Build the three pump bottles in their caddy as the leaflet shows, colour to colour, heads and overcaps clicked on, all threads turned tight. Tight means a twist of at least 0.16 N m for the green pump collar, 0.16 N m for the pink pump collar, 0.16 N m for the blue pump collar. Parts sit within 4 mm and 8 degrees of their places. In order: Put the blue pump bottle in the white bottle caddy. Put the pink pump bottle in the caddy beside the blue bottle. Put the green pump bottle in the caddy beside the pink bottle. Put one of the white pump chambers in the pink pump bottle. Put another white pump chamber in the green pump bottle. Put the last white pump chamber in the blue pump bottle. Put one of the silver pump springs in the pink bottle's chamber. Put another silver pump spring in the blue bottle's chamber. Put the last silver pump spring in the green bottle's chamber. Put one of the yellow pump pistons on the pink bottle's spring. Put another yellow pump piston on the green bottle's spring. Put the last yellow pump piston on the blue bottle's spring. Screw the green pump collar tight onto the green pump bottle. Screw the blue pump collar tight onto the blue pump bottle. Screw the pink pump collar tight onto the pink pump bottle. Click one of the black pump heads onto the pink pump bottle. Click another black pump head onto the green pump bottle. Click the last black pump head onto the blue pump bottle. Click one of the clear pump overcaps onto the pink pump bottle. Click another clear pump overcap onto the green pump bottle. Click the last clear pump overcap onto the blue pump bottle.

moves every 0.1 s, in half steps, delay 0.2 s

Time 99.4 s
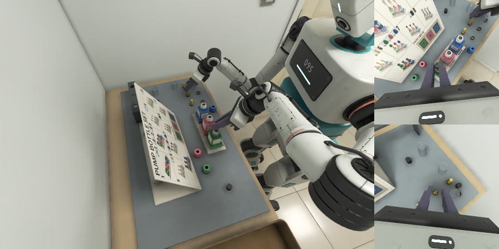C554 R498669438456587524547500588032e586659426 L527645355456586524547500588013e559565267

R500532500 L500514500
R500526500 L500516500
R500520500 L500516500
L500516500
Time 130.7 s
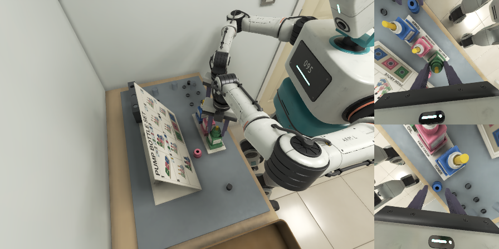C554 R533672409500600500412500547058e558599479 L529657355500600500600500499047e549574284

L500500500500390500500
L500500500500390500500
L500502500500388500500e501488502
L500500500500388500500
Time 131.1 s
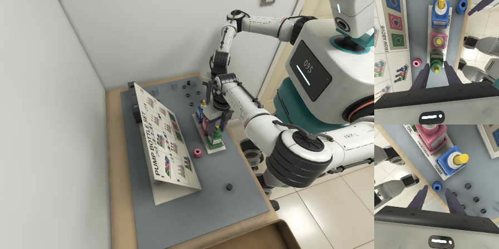C554 R533672409500600500412500547058e558599479 L529657355500600500575500567047e549572284

L500500500500388500500
L501500498500388500500e503484505
L500500500500390500500
L500500500500390500500
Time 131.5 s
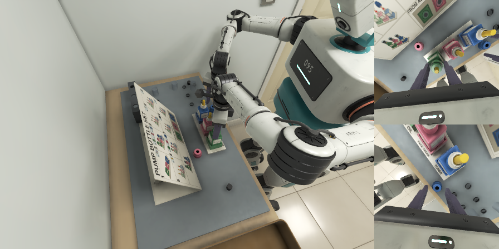C554 R533672409500600500412500547058e558599479 L529657354500600500489500599047e549569285

L502500501500388500500e503484505
L500500500500388500500
L500500500500388500500e504480507
L500500500500414500482
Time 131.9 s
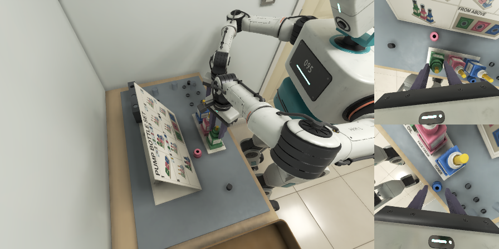C554 R533672409500600500412500547058e558599479 L529657354500600500425500566047e550566287

L500500500500460500500
L500500500
hold
L500500500500500500500
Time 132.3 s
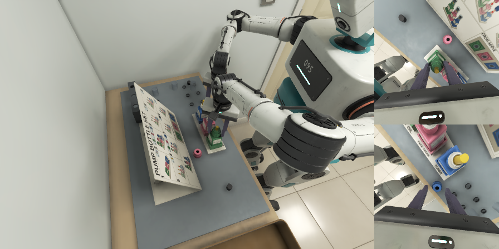C554 R533672409500600500412500547058e558599479 L529657354500600500405500532041e550564287

hold
hold
hold
L500500500500546500500
L500500500500594500500
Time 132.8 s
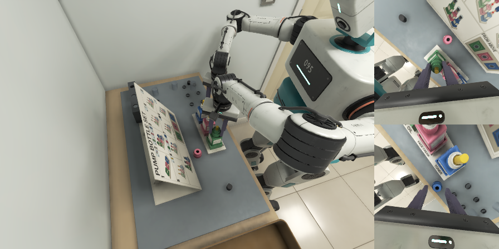C554 R533672409500600500412500547058e558599479 L529657354500600500405500532037e550564287

L500500500500610500500e498514493
L502500501501612498500
L502500501501612498500
L500500500502612499500e498514493
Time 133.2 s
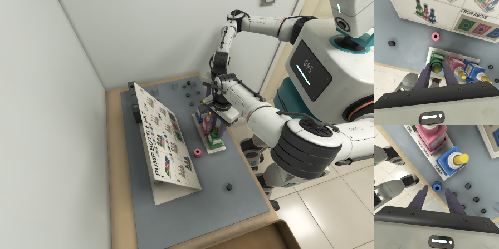C554 R533672409500600500412500547058e558599479 L529657354500600499454500589037e550567286

L502500501502612499500
L502500501500612500500
L502500501500612500500e498512499
L500500500500612500500
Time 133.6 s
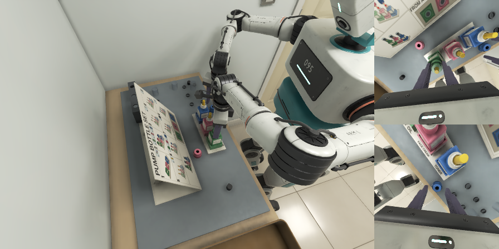C554 R533672409500600500412500547058e558599479 L529657354500600500536500593037e549571284

L500500500501612498500
L502500501501612498500e498510499
L502502501500610500500
L502500501500610500500
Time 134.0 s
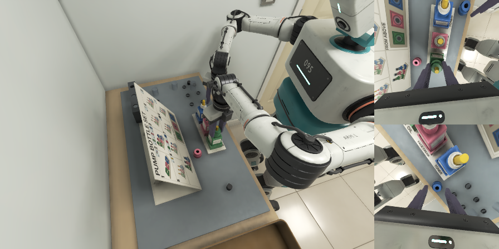C554 R533672409500600500412500547058e558599479 L529658354500600500597500525037e549573284

L500500500501612498500e499510498
L500500500501612498500
L502500501500612500500e501504498
L502500501500612500500
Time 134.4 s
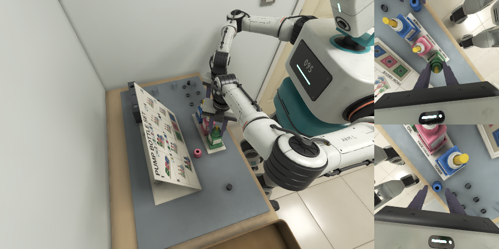C554 R533672409500600500412500547058e558599479 L529658354500600500588500453037e549576284

L500500500501612498500
L500500500501612498500e499510496
L500500500502612499500
L500500500502612501500e501502498
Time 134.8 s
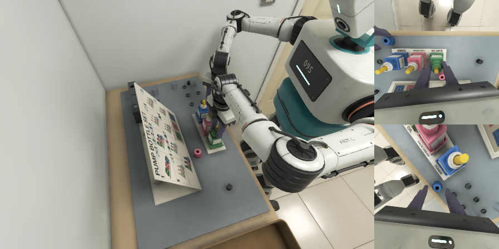C554 R533672409500600500412500547058e558599479 L529658354500600500523500403037e548577283

L502502501500612500500
L502500501500612500500
L500500500501612498500
L500500500501604498500e500502500
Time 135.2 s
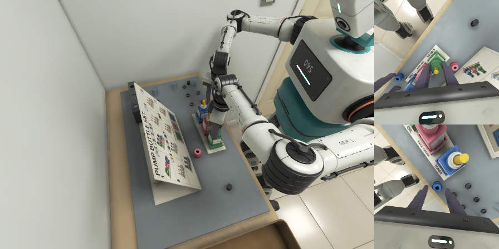C554 R533672409500600500412500547058e558599479 L529658354500600500443500418037e548579283

L500500500500564500500
L502500501500522500500
hold
hold
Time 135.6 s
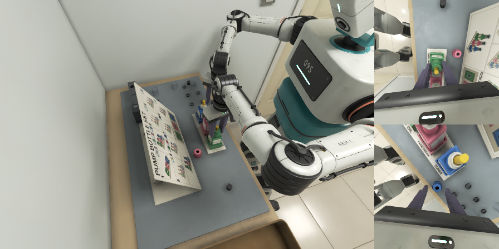C554 R533672409500600500412500547058e558599479 L529658354500600500410500455037e548579283

L500500500500500500510
hold
hold
hold
hold
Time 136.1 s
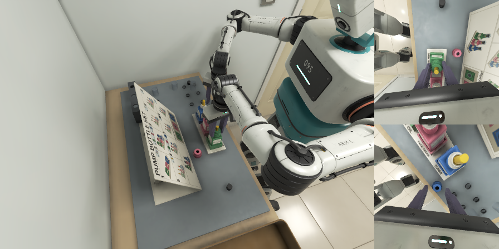C554 R533672409500600500412500547058e558599479 L529658354500600500410500456047e548579283

hold
L500500500501476498500
L500500500500432500500
L500500500500400500500
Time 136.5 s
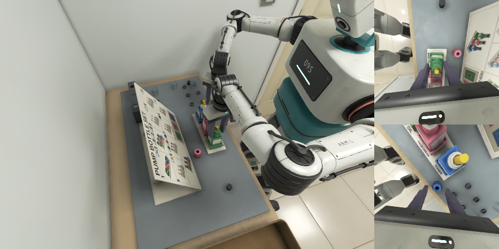C554 R533672409500600500412500547058e558599479 L529658354500600500418500443047e548579283

L500500500500392500500e501488502
L500500500500390500500
L500500500498390499500
L500498500498390499500
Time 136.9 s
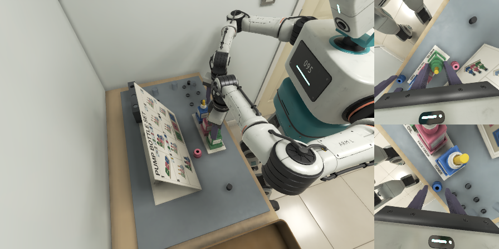C554 R533672409500600500412500547058e558600479 L529658354500600500475500403047e549578283

L500500500500392500500e500492500
L500500500500392500500
L500500500500390500500e501486502
L500502500500390500500
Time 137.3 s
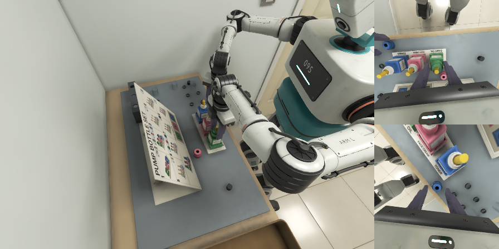C554 R533672409500600500412500547058e558599479 L529658354500600500563500422047e549577283

L500500500498390499500
L500498500498390499500
L500500500500390500500e501488502
L500500500500392500500
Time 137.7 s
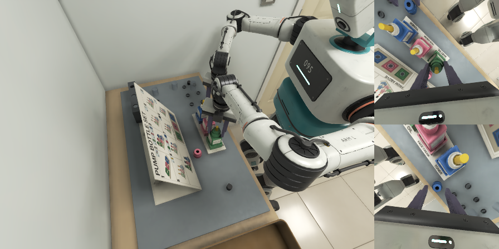C554 R533672409500600500412500547058e558599479 L529658354500600500599500484047e549575284

L500500500500392500500
L500500500500390500500e501488504
L500500500500390500500
L502500501500390500500
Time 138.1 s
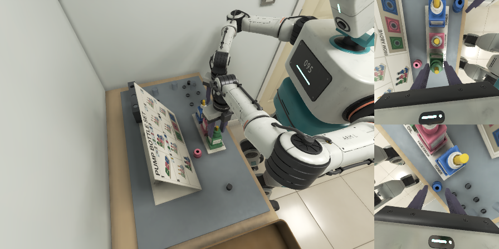C554 R533672409500600500412500547058e558599479 L529658354500600500579500562047e549573284

L502500501500390500500e501490504
L500500500500392500500
L500500500501392498500e502484507
L500500500501390498500
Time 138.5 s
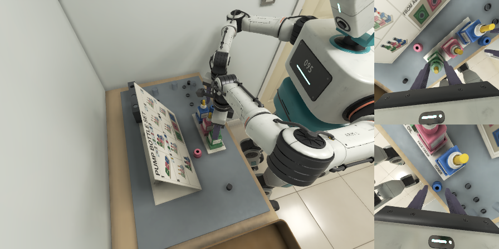C554 R533672409500600500412500547058e558599479 L529658354500600500508500600047e549570285

L500500500500390500500
L500500500500390500500e502484507
L500500500500390500500
L498500499500416500482
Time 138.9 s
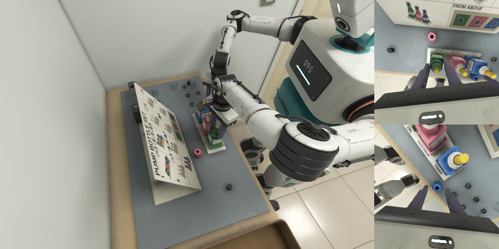C554 R533672409500600500412500547058e558599479 L529658354500600500424500565047e550567286

L500500500500460500500
hold
hold
hold
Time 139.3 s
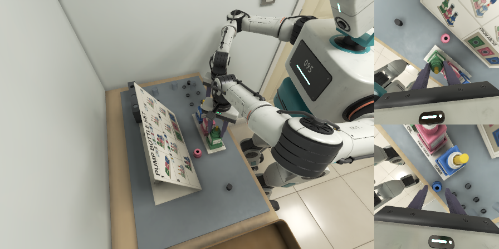C554 R533672409500600500412500547058e558599479 L529658354500600500409500542037e550566287

hold
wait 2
L500500500500548500500e498506499
L500500500500598500500
L500500500500616500500e497514495
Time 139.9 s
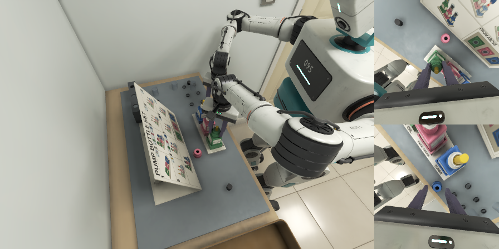C554 R533672409500600500412500547058e558599479 L529658354500600500416500554037e550566286

L500500500500616500500
L500500500500616500500
L500500500500618500500e499512498
L500500500500618500500
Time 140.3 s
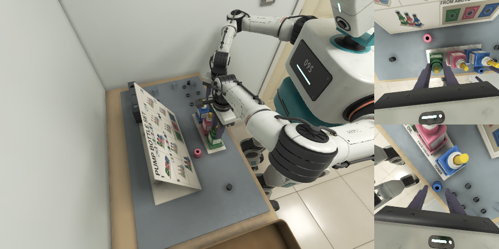C554 R533672409500600500412500547058e558599479 L529658354500600500499500600037e549570285

L500500500500616500500
L500500500500616500500e499508498
L499500502501618498500
L501500502500618500500
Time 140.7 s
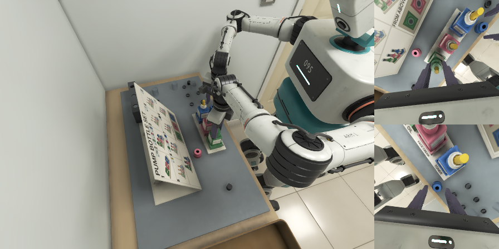C554 R533672409500600500412500547058e558599479 L529658354500600500569500572037e549572284

L501502502502616501500e500512494
L500500500502616501500
L500500500501616498500e499510498
L500500500500618500500
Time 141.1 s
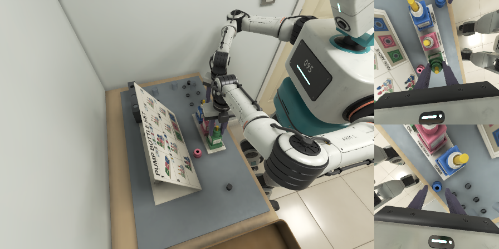C554 R533672409500600500412500547058e558599479 L529658354500600500600500492037e549575284

L502500501500618500500e501504498
L502500501501616498500
L502500501501616498500
L500500500501616498500e499510496
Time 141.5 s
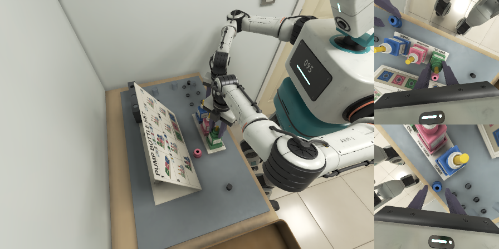C554 R533672409500600500412500547058e558599479 L529658354500600499548499412037e548577284

L500500500502618499500
L502500501502618501500e501504498
L502502501500616500500
L502500501500616500500
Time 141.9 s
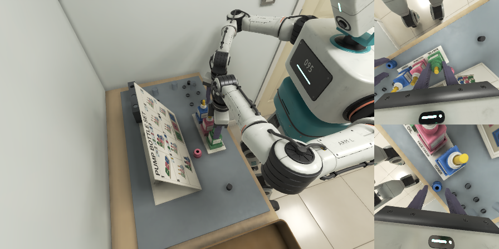C554 R533672409500600500412500547058e558599479 L529658354500600500472500404037e548579283

L502500501501610498500e501502498
L500500500501572498500
hold
R500500500
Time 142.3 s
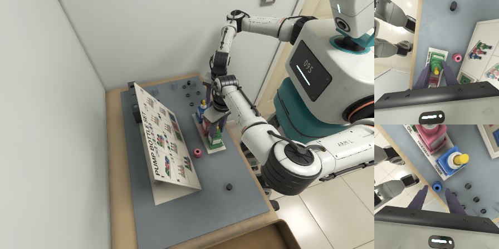C554 R533672409500600500412500547058e558599479 L529658354500600499416500445038e548579283

L501500502502504501500
hold
hold
R498508499
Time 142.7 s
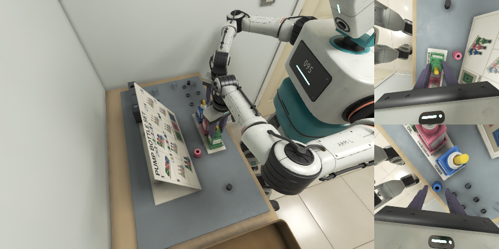C554 R533672409500600500412500547058e558599479 L529658354500600500415500447037e548579283

R496518499
R496532499
R498544499e501512498
R500538500
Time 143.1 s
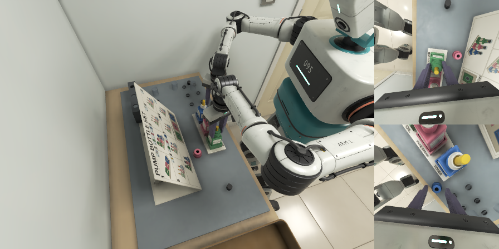C554 R532676409500600500412500547058e558601479 L529658354500600500415500447037e548579283

R500524500500500500472 L502500501500502500514
hold
hold
hold
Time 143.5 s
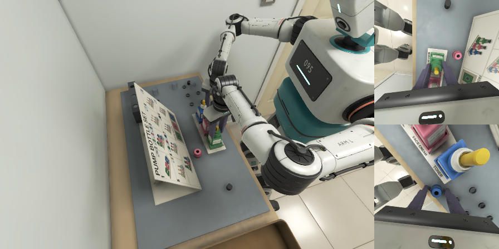C554 R532682409501600500412500547054e558603478 L529658354500600500415500447037e548579283

R499500502
hold
R500496500 L498498499
R500478500500498500500 L498480499
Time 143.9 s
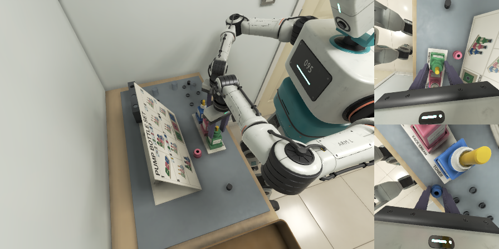C554 R532682409500600500412500547037e558603478 L529658354500600500415500448051e548579283

R501458498499490502500 L498456499500498500507
R508440488500456500500 L495422496500480500500
R517428478500418500500 L482402489500460500500
R522428465500398500500 L452420470500442500500
